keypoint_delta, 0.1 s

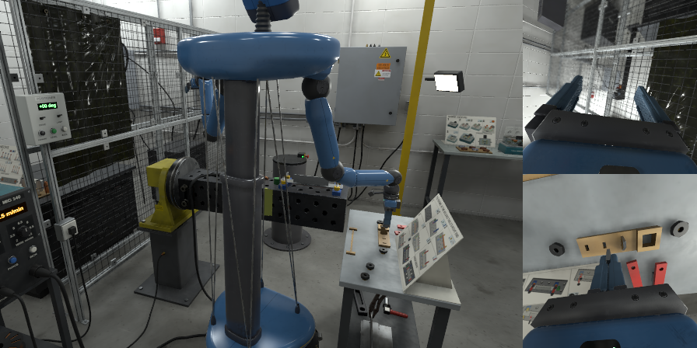R 618 690 1374, 1 100 0, 28 0 96, 5. L -400 121 1967, -42 42 80, -89 0 -46, 94. Base. Camera 791, 0 31 95, 100 -1 0

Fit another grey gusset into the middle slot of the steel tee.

R503453533501501504494501494 L500500500 B500500500
